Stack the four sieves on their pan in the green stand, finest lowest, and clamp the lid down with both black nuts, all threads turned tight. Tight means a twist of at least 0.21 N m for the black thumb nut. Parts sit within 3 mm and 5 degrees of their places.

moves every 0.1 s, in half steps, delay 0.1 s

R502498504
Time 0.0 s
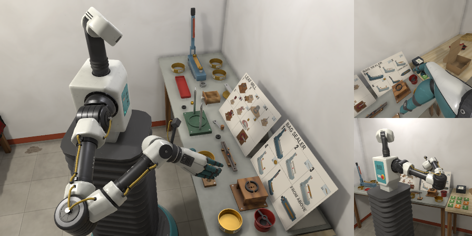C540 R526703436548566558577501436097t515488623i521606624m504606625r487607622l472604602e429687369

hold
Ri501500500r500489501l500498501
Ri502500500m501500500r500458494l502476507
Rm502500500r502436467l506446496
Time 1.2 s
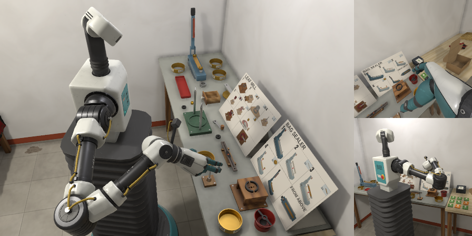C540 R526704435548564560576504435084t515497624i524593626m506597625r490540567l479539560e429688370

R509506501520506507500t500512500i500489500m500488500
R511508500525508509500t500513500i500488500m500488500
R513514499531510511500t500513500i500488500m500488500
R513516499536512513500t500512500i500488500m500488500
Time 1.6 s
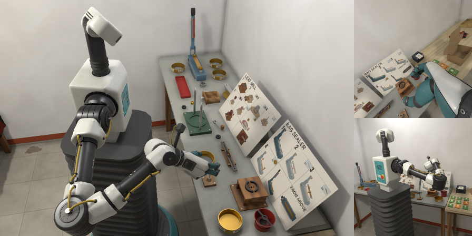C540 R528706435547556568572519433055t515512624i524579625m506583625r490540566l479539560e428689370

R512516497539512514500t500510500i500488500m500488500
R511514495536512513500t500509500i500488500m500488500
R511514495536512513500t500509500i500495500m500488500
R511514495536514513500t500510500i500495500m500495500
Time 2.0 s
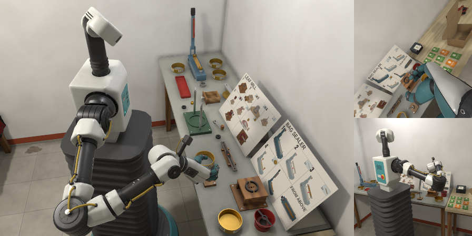C540 R530709434549543576564542435030t515523624i524566625m506568626r490540566l479539560e426690370

R511512495536514513500t500503500i500497500m500495500
R509512496533514512500t500504500
R507510497533512512500t500503499i500498499m500496499r500500499
R507510495533512512500t501513496i499494498m500493497r500500497l500501498
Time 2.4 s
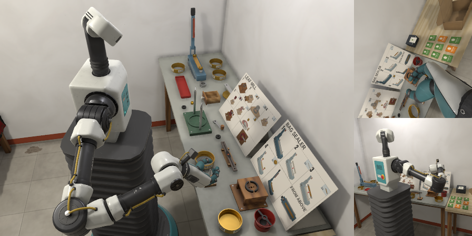C540 R532711433553528580554562442020t515529624i524563625m506564625r490540566l479539560e425692371

R507510495531512511500t500504499i500498499m500498499r500500499l501500500
R508512492533516512500t501508498i500496499m500496499r500501498l501500498
R508512492539518514500t501509497i499495499m500496499r500500497l501500497
R508510492539516514500t499495501i500503501m500503501r500500501l500500501
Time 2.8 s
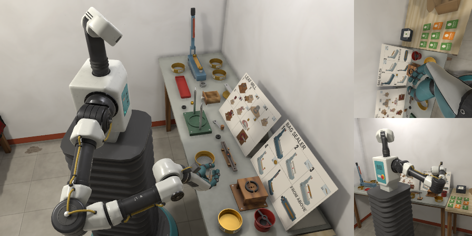C540 R533713431560514579543578454005t516539622i523558624m506558624r490540564l479539558e423693371

R506508493535514511500t499491503l500500502
R503508492533514512500r500500502l500500502
R503508492536516513500r500500501l500500501
R505508491536516513500t500499500
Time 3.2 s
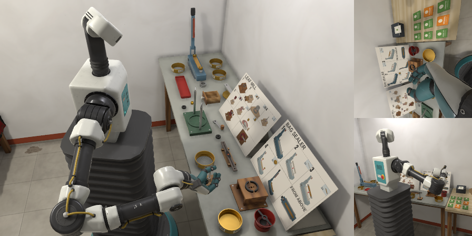C540 R534714428567500574531590471018t515530625i523562625m506563625r490540565l479539559e421694372

R504506494533514510500
R503506492530514509500
R501506493533516510500
R502506490535516511500
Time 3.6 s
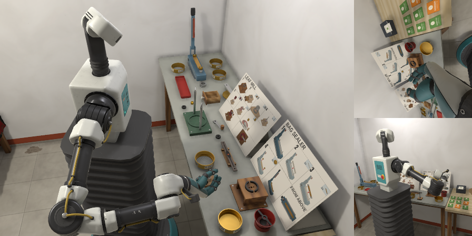C540 R535716426575490566523597489018t515531624i523563625m506563625r490540566l479539560e419695372

R502504490536516513500
R502504490535516511500
R501504491533516512500
R501504491533516510500
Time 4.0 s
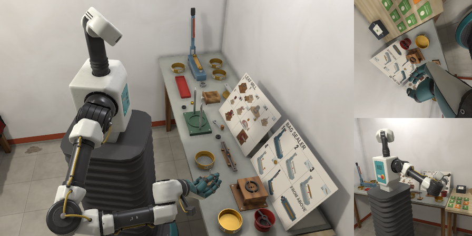C540 R535717422582481554515598511018t515531624i523563625m506563625r490540566l479539560e417696373

R501502491533514510500
R499502492535514511500
R501502491538516512500
R501502491537518510500
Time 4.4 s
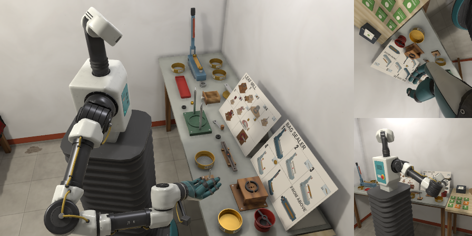C540 R535717419589477540510594533018t515531624i523563625m506563625r490540566l479539560e415696373

R501502493533516510500
R499502494531514511500
R499500494533514510500
R499500492535516511500
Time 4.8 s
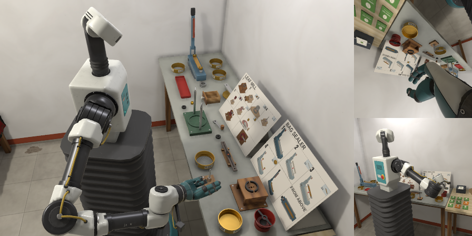C540 R535718417594476525508585552018t515531624i523563625m506563625r490540566l479539560e412698374

R499500492537516510500
R499502494534516509500
R499502494529514507500
R500502496523512508500
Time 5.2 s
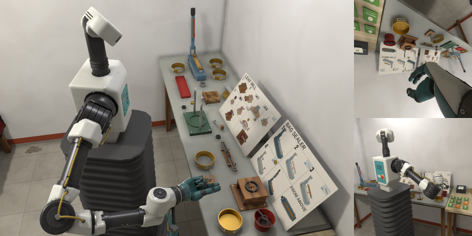C540 R534718414597478509509571570018t515531624i523563625m506563625r490540566l479539560e410699376

R501500497520508507500
R502500499515506504500
hold
hold
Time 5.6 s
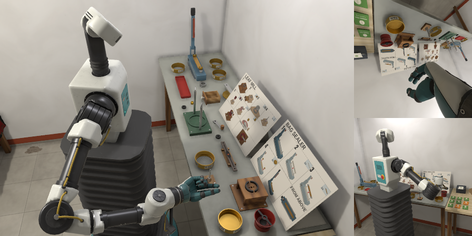C540 R534719413598481503510564576018t515531624i523563625m506563625r490540566l479539560e409700376

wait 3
R503498503
R506496498504504500500
R510492489513510501500
R515490480523516503500
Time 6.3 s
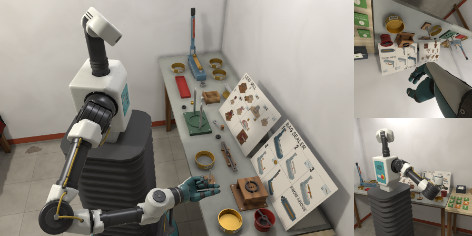C540 R534718411598481500512561578018t515531624i523563625m506563625r490540566l479539560e409700376

R520490470534522503500
R522492460543528503500
R523494453553534506500
R522502451562536508500
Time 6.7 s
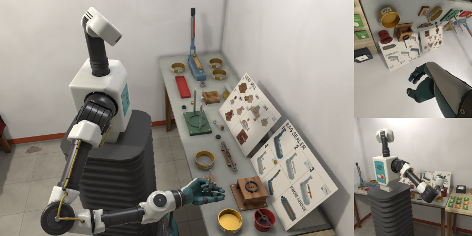C540 R538717403597487478525538589018t515531624i523563625m506563625r490540566l479539560e408708380

R521512454569536509500
R521524458577534512500
R521536467582532515500
R521548482586530517500
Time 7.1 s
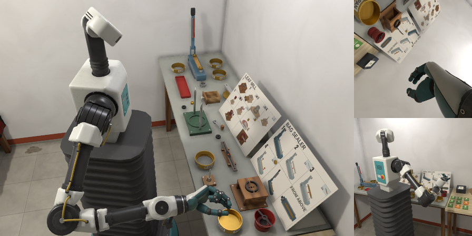C540 R541723393589513456545495589018t515531624i523563625m506563625r490540566l479539560e409719387

R521556498587526519500
R521570513586522524500
R521586524584518527500
R521598534580514533500
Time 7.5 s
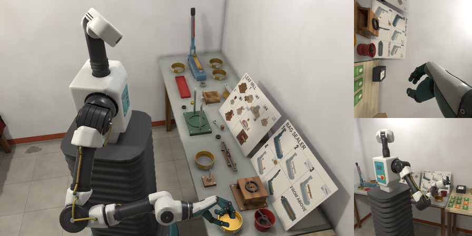C540 R544738394577551462562457566018t515531624i523563625m506563625r490540566l479539560e415732400

R520604546572508536500
R517606560565502540500
R511598571558496538500
R507580577552492534500
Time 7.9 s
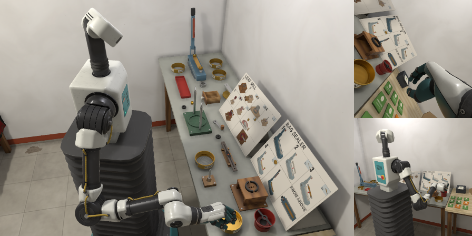C540 R547760406559580490576450542018t515531624i523563625m506563625r490540566l479539560e423741411

R505560576543490529500
R503542568534490523500
R501528554526490515500
R500514535517494508500
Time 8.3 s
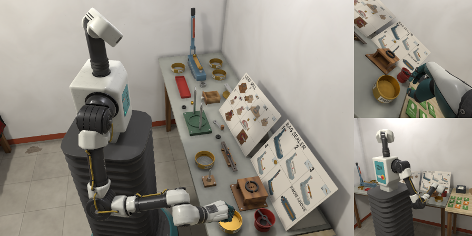C540 R547771420545588515581453534018t515531624i523563625m506563625r490540566l479539560e429744418

R501504517
hold
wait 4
R499496503501500502500
R500494504
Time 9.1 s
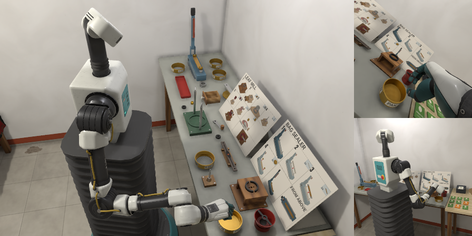C540 R547771422544588518581453534018t515531624i523563625m506563625r490540566l479539560e430744419

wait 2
R499498503
hold
R499500503
R499506503
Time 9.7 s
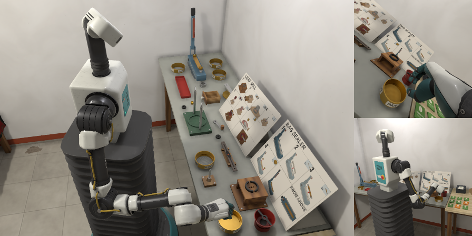C540 R547771422543588518582453534018t515531624i523563625m506563625r490540566l479539560e430745419

R495516504
R492528508
R489538509
R489546509497498499500
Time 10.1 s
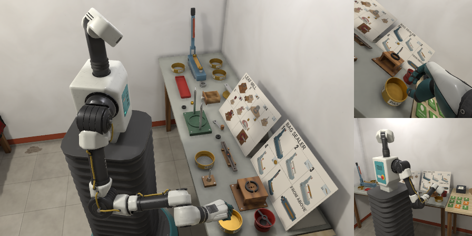C540 R546775423543588518582453534018t515531624i523563625m506563625r490540566l479539560e429745421

R491542508
R494530507
R496516506
hold
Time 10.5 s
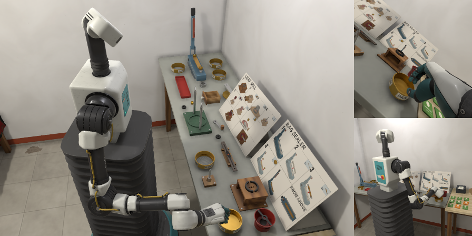C540 R545783424543588518581453535018t515531624i523563625m506563625r490540566l479539560e428746423

hold
hold
R500506500
R500516500
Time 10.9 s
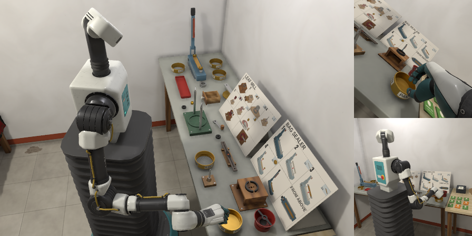C540 R544784424543588518581453535018t515531624i523563625m506563625r490540566l479539560e428746423

R499528503501502502500
R499538503
R499540503
R501538502t500505500i500496500m500496500
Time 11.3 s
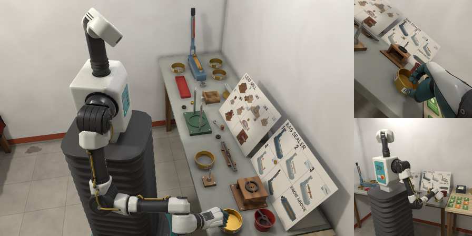C540 R544791424543589518582454534018t515531624i523563625m506563625r490540566l479539560e429747425

R501528502
R501522502i500496500m500496500
Rt500504500i500496500m500496500
Rt500504500i500496500m500496500
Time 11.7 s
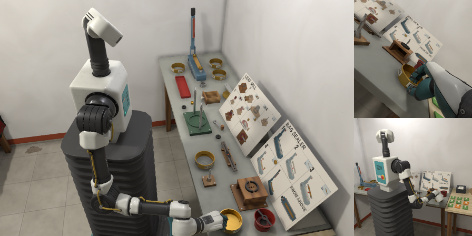C540 R544796424543589518582454534008t515536624i523558625m506558625r490540566l479539560e430747425

R498498501t500504500i500496500m500496500
Rt500504500i500495500m500495500
Rt500503499i500498499m500499499
R499492503t501508497i499496498m500497498r500501498l500500498
